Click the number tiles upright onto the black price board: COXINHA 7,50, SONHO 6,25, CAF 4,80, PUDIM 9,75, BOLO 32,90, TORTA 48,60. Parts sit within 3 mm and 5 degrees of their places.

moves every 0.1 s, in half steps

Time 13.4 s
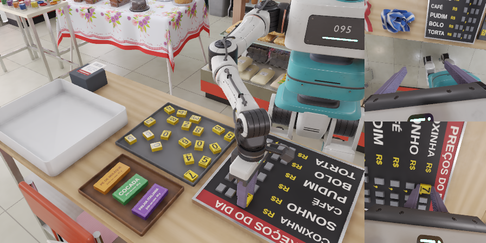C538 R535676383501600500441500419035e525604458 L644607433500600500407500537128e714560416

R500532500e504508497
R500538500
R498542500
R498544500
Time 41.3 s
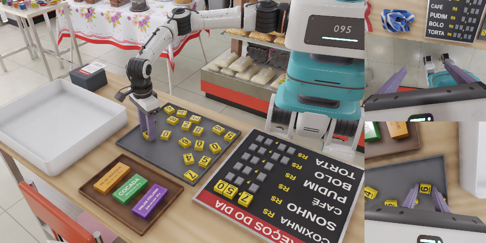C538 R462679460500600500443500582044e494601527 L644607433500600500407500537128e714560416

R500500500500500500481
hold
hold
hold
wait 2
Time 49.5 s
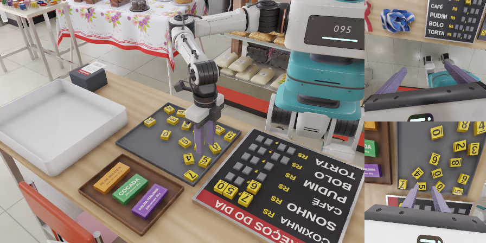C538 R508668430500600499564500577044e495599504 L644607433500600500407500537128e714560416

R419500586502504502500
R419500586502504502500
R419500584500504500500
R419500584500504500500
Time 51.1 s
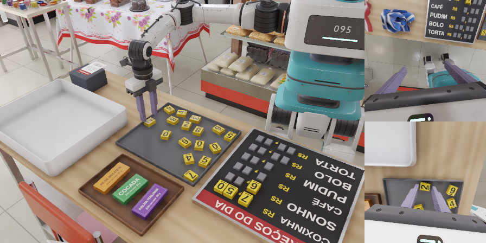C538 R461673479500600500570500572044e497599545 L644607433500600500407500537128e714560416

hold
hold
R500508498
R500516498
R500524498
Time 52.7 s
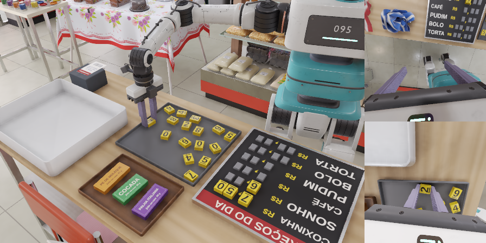C538 R461679478500600500570500572035e497599544 L644607433500600500407500537128e714560416

hold
hold
R500492500
R500482500
R500474500
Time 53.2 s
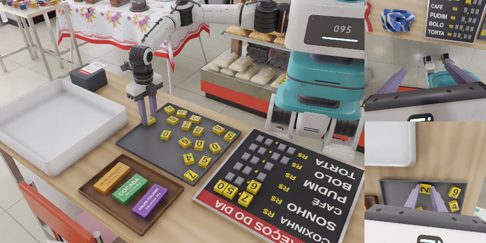C538 R461676478500600500570500572035e497599544 L644607433500600500407500537128e714560416

R502472498
R509470491
R519472479
R539474458500498500500
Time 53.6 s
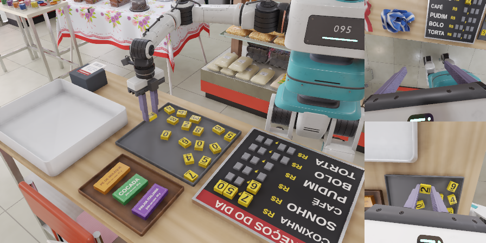C538 R465670475499600500570501572035e497599544 L644607433500600500407500537128e714560416

R556478440
R569484426500496500500e488498453
R575490417e488496441 Le502496500
R581496414500496498500e487498435
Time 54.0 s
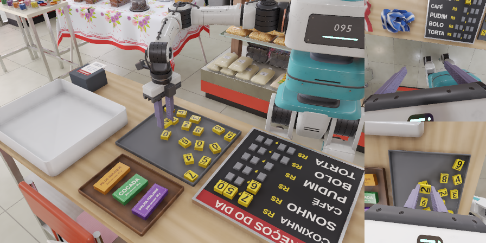C538 R480667458499600500568501574035e495598534 L644607433500600500407500537128e714559415

R581500414500494498500e490502427
R581500414e493500422
R581500414500496500500e499498417
R581500412500496500500
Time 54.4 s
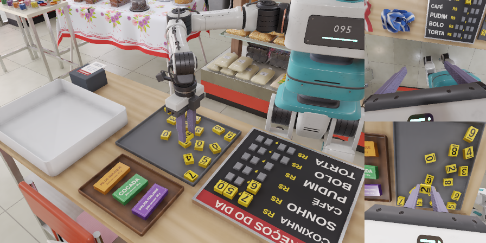C538 R498667439499600501565500576035e494598516 L644607433500600500407500537128e714560416

R581500412498496500500
R581500414498496498500
R579500414498496498500
R581502412498494500500e533498405
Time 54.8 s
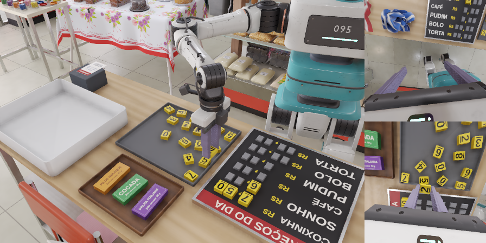C538 R516667419500600500563500578035e498599495 L644607433500600500407500537128e714560416

R579504414e542498405
R572506421500496500500e543500419
R562510435
R542512454498498500500
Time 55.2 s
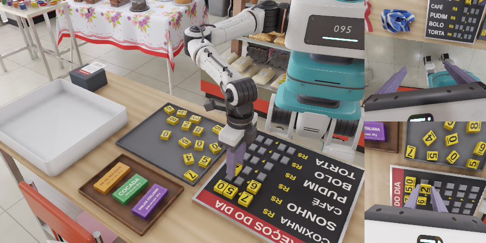C538 R532669403500600501560499580035e508599475 L644607433500600500407500537128e714560416

R524514472
R511514488
R504514497
hold
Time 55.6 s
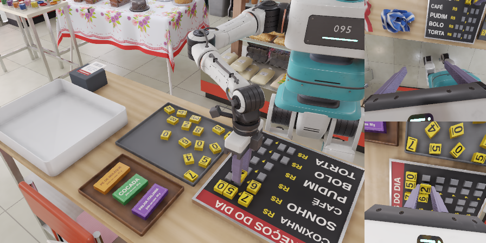C538 R534672401499600500560500580035e510601472 L644607433500600500407500537128e714560416

hold
hold
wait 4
R498508498
R498516498
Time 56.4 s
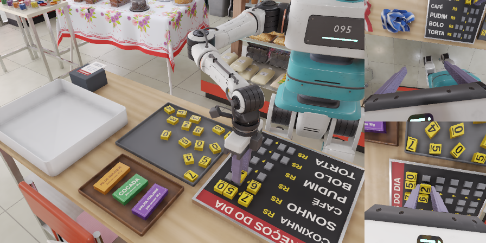C538 R533672401499600500560500580035e510601472 L644607433500600500407500537128e714560416

R500518500
R500516500
R500518500
R500518500
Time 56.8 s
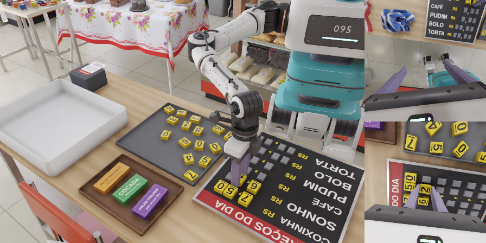C538 R533676401499600500560500580035e510603472 L644607433500600500407500537128e714560416

R500520500
R500530500
R500536500
R500540500
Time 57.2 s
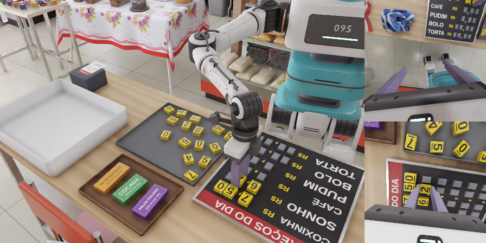C538 R533676401499600500560501580035e511604472 L644607434500600500407500537128e714560416

hold
R500538500
R500526500
R500514500
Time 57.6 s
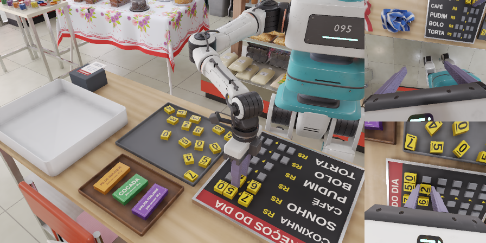C538 R533676401499600500560501580035e511604472 L644607434500600500407500537128e714560416

R500504500
R500498500
R500496500
Re500492500
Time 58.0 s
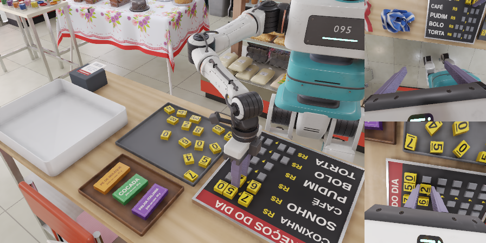C538 R533676401499600500560500580035e510604472 L644607433500600500407500537128e714560416

hold
hold
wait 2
R500498500500500500510
R500500500500500500506
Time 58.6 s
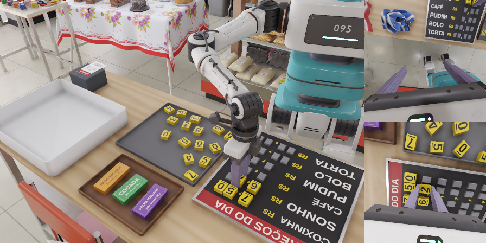C538 R533676401499600500560500580035e510603472 L644607433500600500407500537128e714559416

hold
hold
hold
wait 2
R500492500
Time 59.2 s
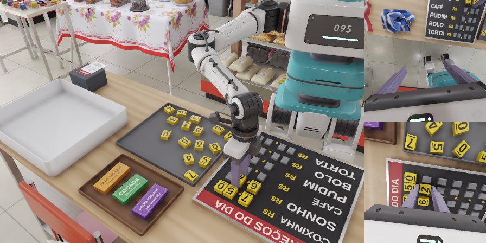C538 R533676401499600500560500580041e510603472 L644607433500600500407500537128e714559416

R500482500
R500476500
R498474502500500500503
R493478509500498500500
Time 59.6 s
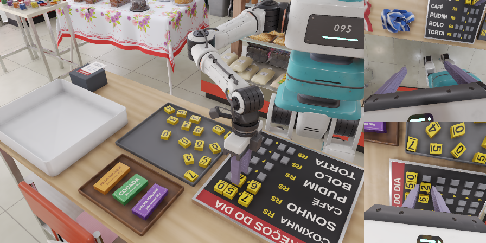C538 R533671401499600500560500580041e510601472 L644607433500600500407500537128e714559416

R484482516
R468486531500496500500
R452490545500494500500
R439496559500492500500e460490564
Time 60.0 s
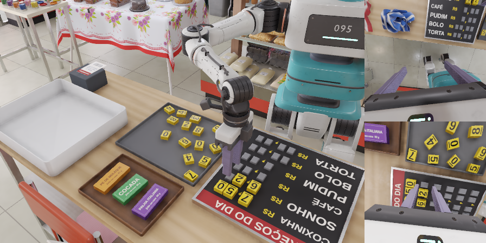C538 R526668407499600499558501582044e505600480 L644607433500600500407500537128e714559416

R434500566502490500500
R438504561502490498500
R446508550500492498500
R462514535
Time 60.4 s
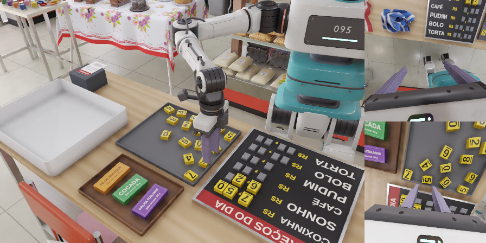C538 R513669421500600499552501586044e498599495 L644607433500600500407500537128e714560416

R479518521502498502500
R489518510
R496514503
hold
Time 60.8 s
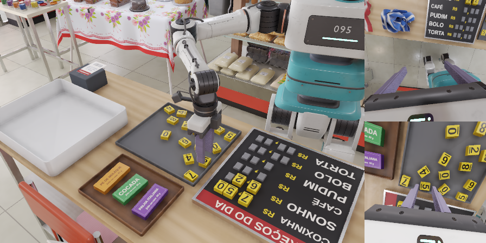C538 R510672423500600500551500586044e497601497 L644607433500600500407500537128e714560416

hold
R500500500
hold
hold
R500508500
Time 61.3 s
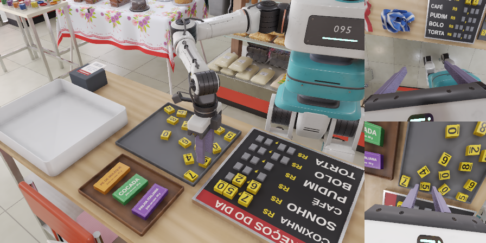C538 R510673423499600500551500586044e497601497 L644607433500600500407500537128e714560416

R500516498
R500524498
R500526500
R500520500
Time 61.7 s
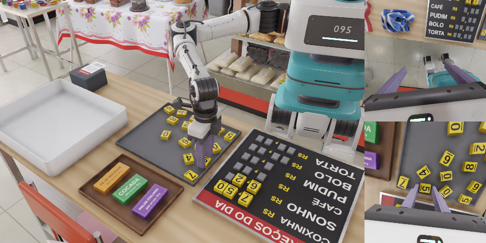C538 R510678423500600500551500586044e497603497 L644607433500600500407500537128e714560416

R500512498
hold
hold
R500500500500500500481
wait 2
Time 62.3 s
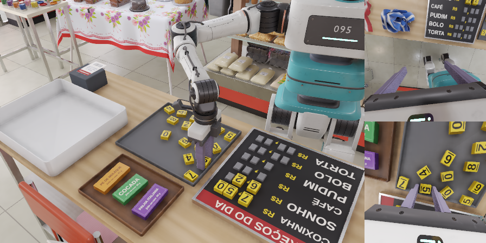C538 R510679423499600500551500586044e497603497 L644607433500600500407500537128e714560416

hold
hold
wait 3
R500492500
R500482500
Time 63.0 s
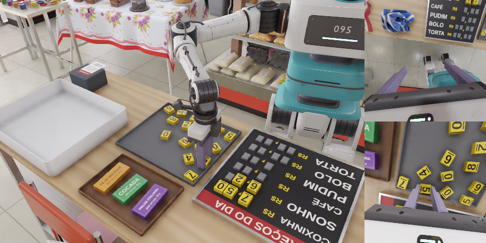C538 R510678423500600500551500586035e497603497 L644607433500600500407500537128e714560416

R500474500
R502472500500498500500
R502472500500492500500
R504472497500482500500
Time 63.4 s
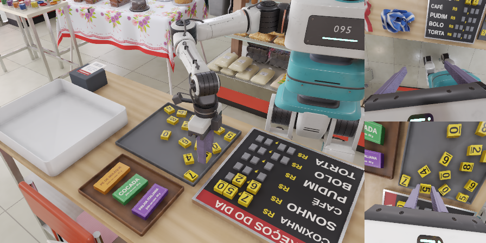C538 R510672423499600500549500587035e497601497 L644607433500600500407500537128e714560416

R507474493500464500500e501482494
R513478488500446500500
R514484486500434500500
R514490484500426500500
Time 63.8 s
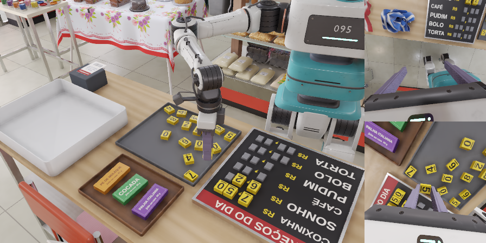C538 R512667421500600500512500599035e498599495 L644607433500600500407500537128e714560416

R514496484500422500500
R516500484500422500500
R516500484500422500500
R516500484500422500500e506494483
